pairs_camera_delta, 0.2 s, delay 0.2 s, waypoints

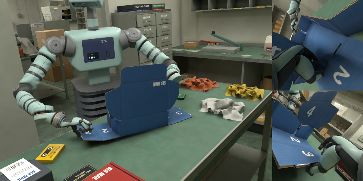R -203 185 967, 60 77 22, 76 -44 -48, 25, tips 18 14 91, 13 65 91, 5 37 63. L 116 129 1119, 18 98 8, 90 -20 38, 0, tips 13 -27 90, 17 -39 88, 5 -39 53. Base. Camera 510, -7 -95 -32

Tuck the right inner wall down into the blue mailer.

R: position x=+6 y=-5 z=+0 rotation rx=+0.1 ry=+0.0 rz=+0.1 grip=-1 thumb thumb_x=-7 thumb_y=+0 thumb_z=-1 index index_x=+0 index_y=+1 index_z=+0 middle middle_x=+0 middle_y=+0 middle_z=-1 | L: position x=+1 y=+10 z=+3 rotation rx=+0.4 ry=+0.5 rz=+0.5 thumb thumb_x=+4 thumb_y=-22 thumb_z=-12 index index_x=+3 index_y=+14 index_z=-9 middle middle_x=+0 middle_y=+0 middle_z=+0 | base forward=+0 left=+0 turn_left=+0.0
